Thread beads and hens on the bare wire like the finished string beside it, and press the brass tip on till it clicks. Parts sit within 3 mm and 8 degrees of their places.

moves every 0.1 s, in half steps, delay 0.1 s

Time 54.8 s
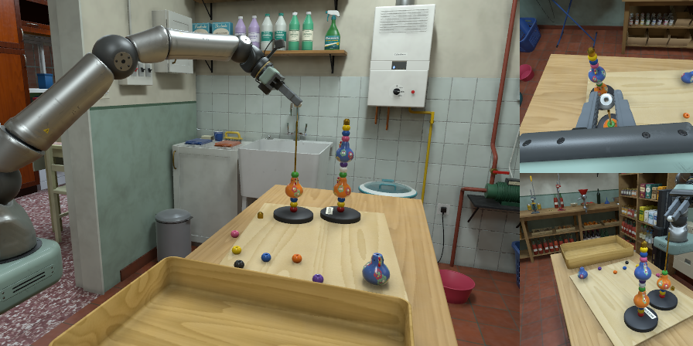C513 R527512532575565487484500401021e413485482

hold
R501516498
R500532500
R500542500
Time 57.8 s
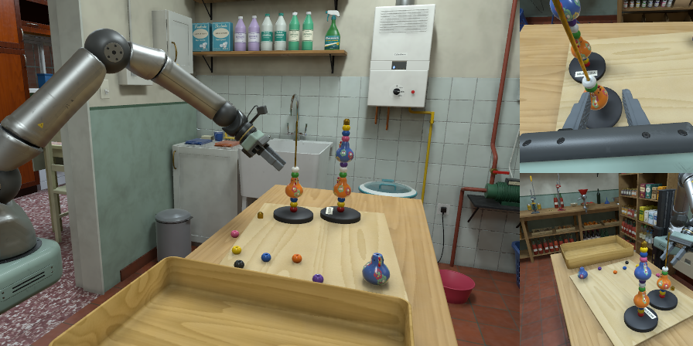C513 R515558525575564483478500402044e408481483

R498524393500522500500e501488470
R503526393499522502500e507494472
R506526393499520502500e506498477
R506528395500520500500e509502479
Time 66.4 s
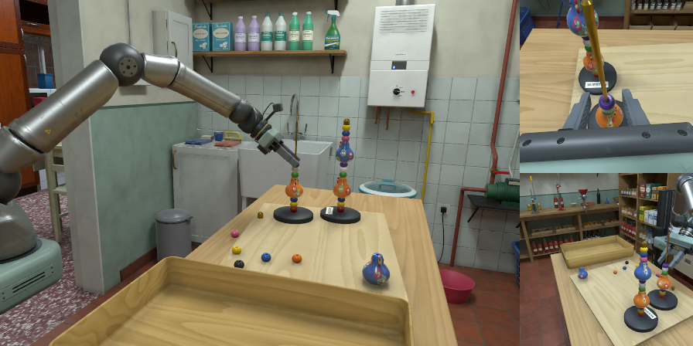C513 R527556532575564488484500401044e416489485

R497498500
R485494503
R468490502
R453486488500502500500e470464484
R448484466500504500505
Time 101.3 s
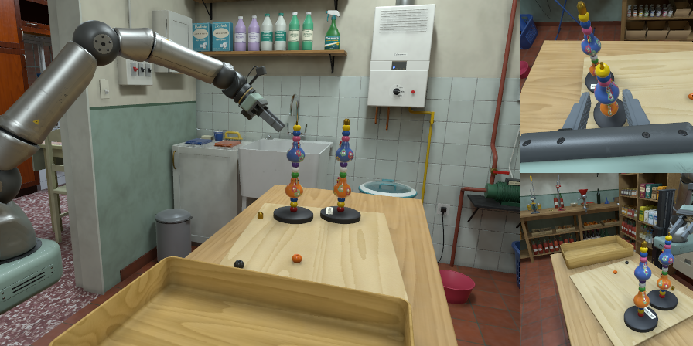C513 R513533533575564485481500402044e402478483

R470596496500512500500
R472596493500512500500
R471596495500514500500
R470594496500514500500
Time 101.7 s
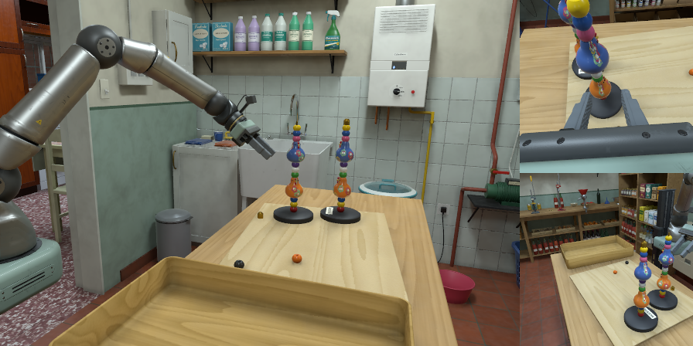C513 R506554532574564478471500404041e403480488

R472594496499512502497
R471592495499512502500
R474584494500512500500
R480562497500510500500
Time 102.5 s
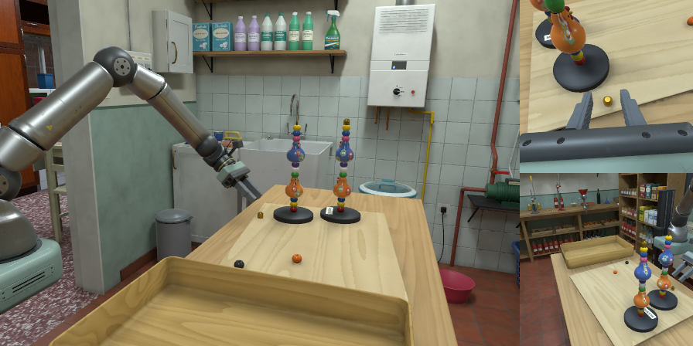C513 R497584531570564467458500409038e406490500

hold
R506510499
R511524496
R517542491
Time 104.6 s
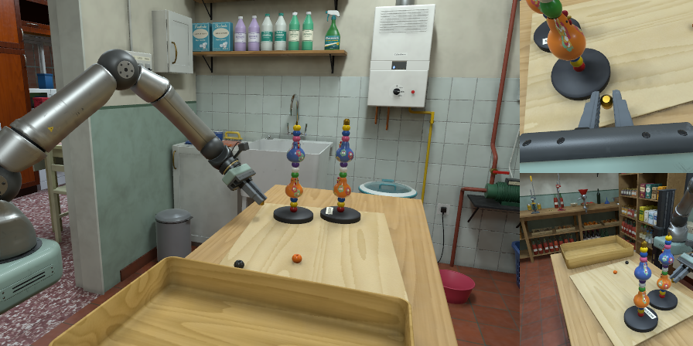C513 R502583529570564468459500409017e408490498

R516396505500490500500
R516396505500490500500
R521396506500490500500
R525396504500490500500
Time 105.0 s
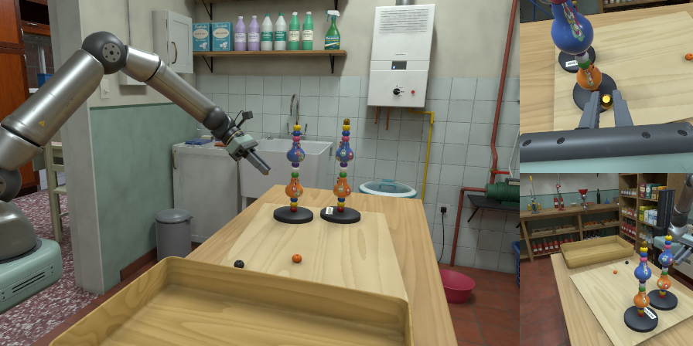C513 R505559530572564474466500406017e403481491

R529396505500488500500
R533398503500488500500
R539402503500490500500
R546406503500490500500
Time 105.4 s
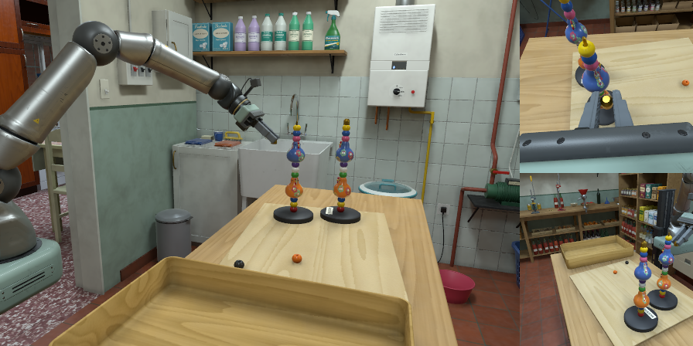C513 R511536531574565480474500404017e402477485

R554412502500488500500
R557422502501488498500
R549442503500492497500
R533466500498496499500
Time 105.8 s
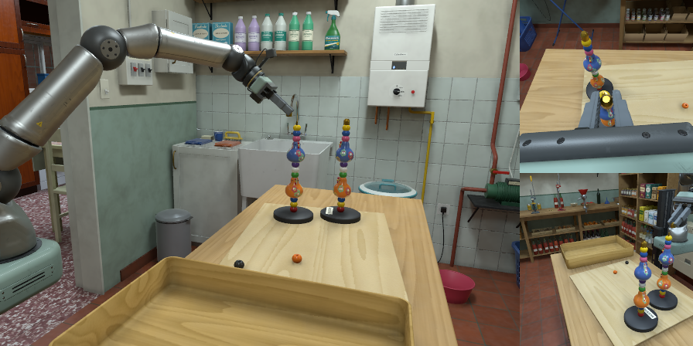C513 R522517532575565486482500402017e408481483

R516486502
R506496499
R500500500501500498500
hold
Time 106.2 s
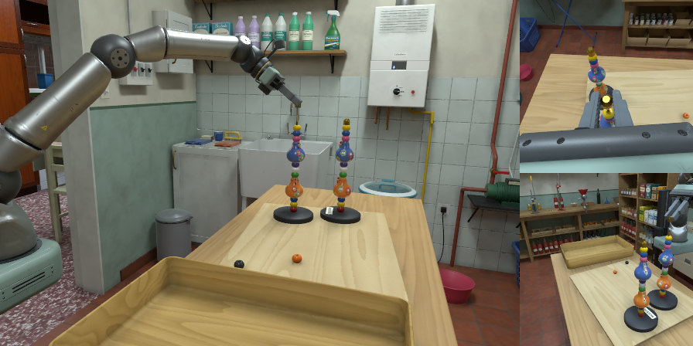C513 R527512532575564487484500401017e411485485

hold
R500514500
R500530500e503500492
R500540500
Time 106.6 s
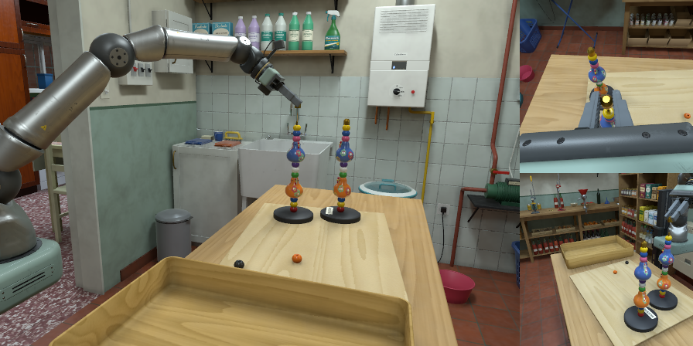C513 R527513532576564488484500401017e411484484

R500542500
R499530502
R502520501
R500514500
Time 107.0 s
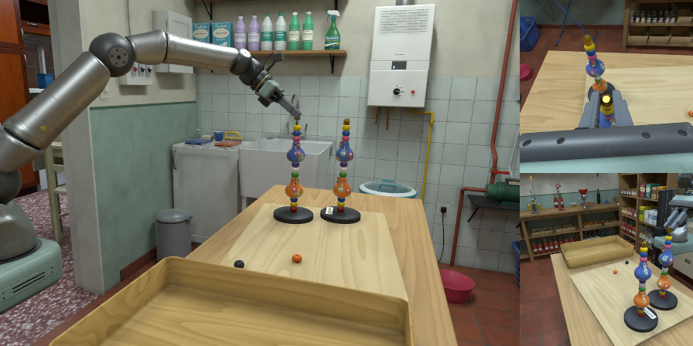C513 R527521532576564488484500401017e411484483

R500514500
R502518501
R502520501
R503522500
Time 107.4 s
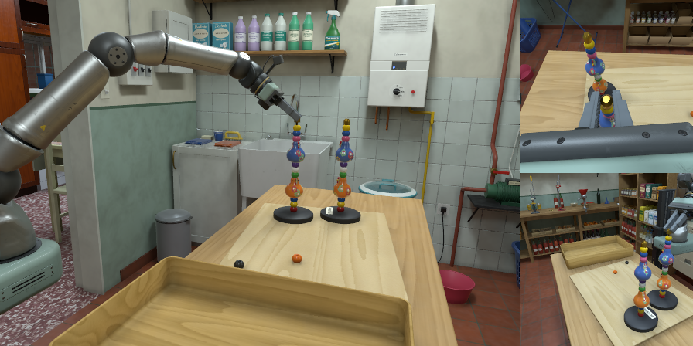C513 R527523532576563488484501401017e411484483

R503522500
R503522500
hold
hold
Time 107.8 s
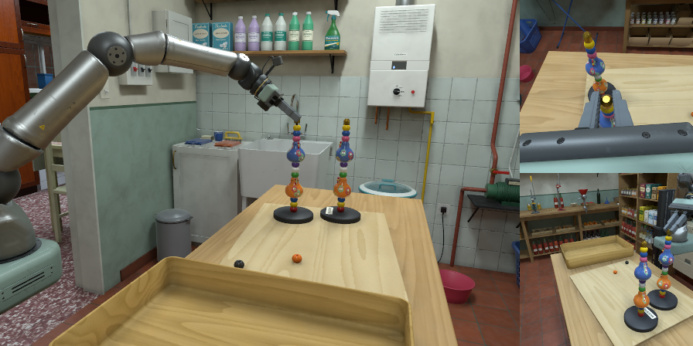C513 R527523532577563488484501401017e411483483

R503514500499500504500
R502502501
R500496500
R500492500
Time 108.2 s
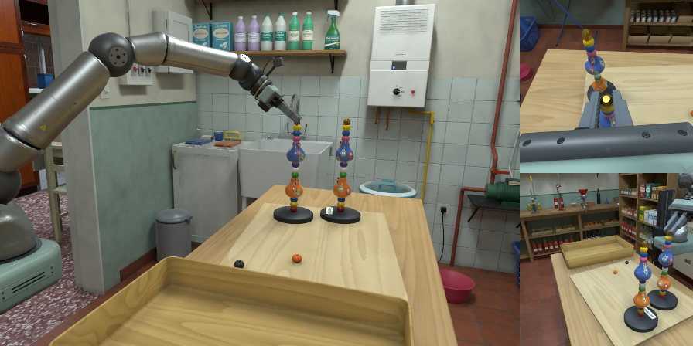C513 R527524532576564488484500401017e411484483

R500490500
R500490500501500498515
hold
hold
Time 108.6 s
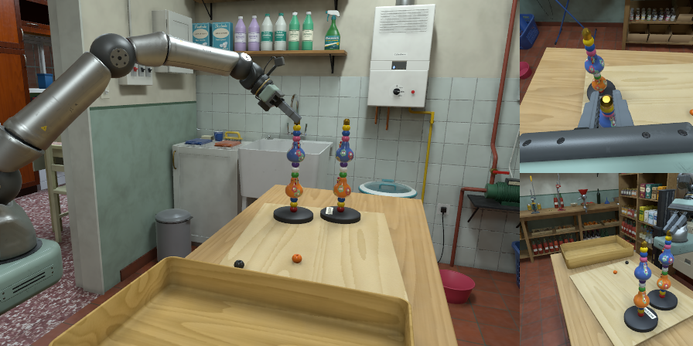C513 R527523532575565488484500401031e411484483

hold
hold
hold
R486492502500500500508
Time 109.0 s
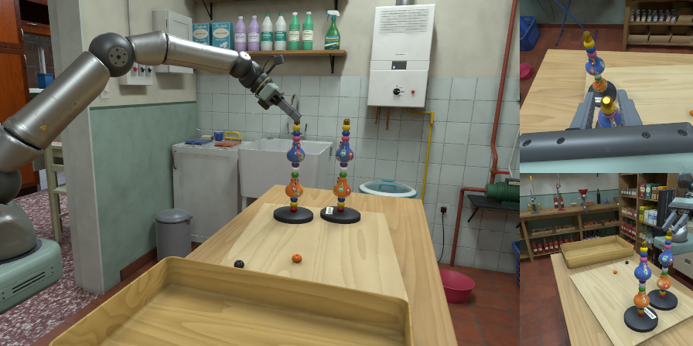C513 R527523532576564488484500401032e411484483

R468482505500500500534
R440468511
R420460513500500500540
R406458515500500500540
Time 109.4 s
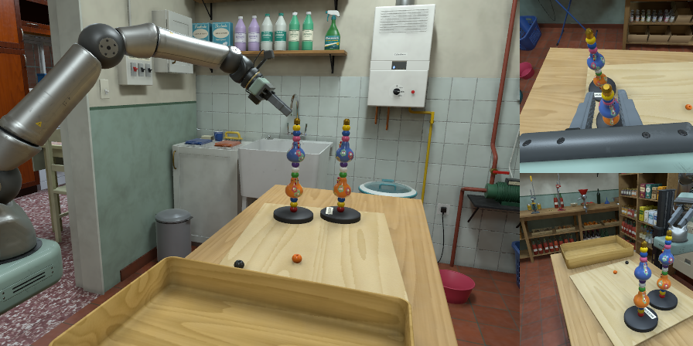C513 R517518534576564488484500401032e406479482

R408466514499500502540
R429476513499500502538
R455484508
R482494504
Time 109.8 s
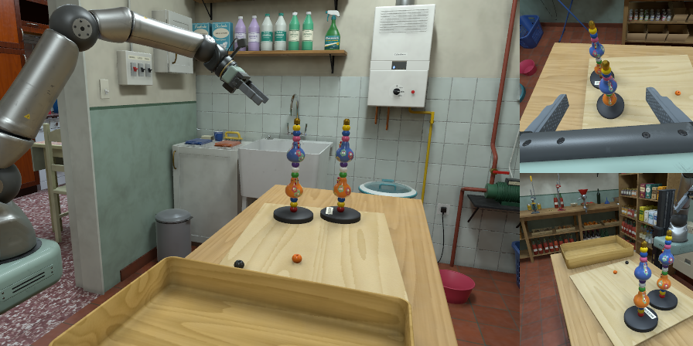C513 R500511536576564488484500401110e393470479

hold
hold
R500500500
hold
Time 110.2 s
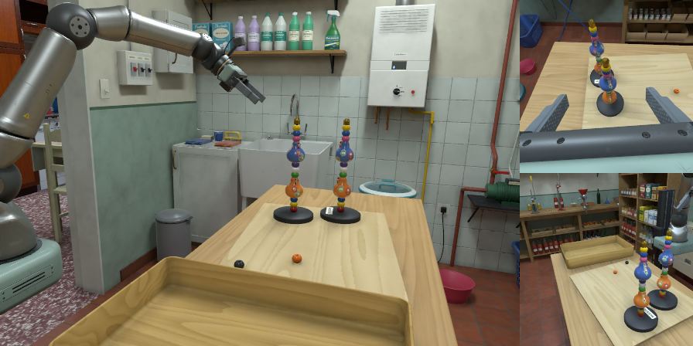C513 R499511537576564488484500401110e391469479

hold
hold
hold
hold
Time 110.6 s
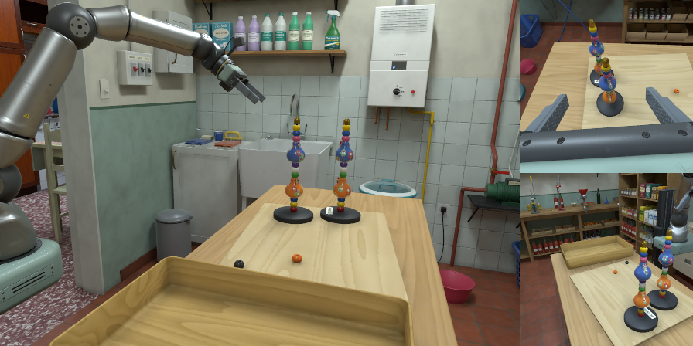C513 R498511537576564488484500401110e391469479

done
